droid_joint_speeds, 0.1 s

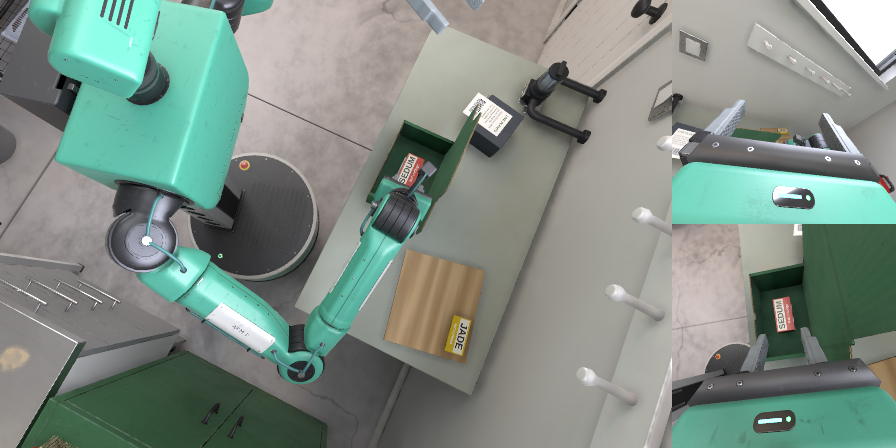R joints 56 26 -51 113 -110 83 -5, 545 12 191, 15 59 -79, 97 -24 1, 49. L joints 68 54 -24 132 69 -67 -124, 529 195 525, 79 -58 -19, -49 -78 39, 110. Torso joints 674. Base. Camera 433 -272 1046, -4 18 -98, 98 21 0

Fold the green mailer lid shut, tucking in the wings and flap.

[0.10, 0.29, 0.29, -0.09, 0.40, 0.06, -0.29, 0.57, -0.01, 0.00, 0.00, 0.00, 0.00, 0.00, 0.00, 0.00, 0.002, 0.000, 0.000, 0.00]
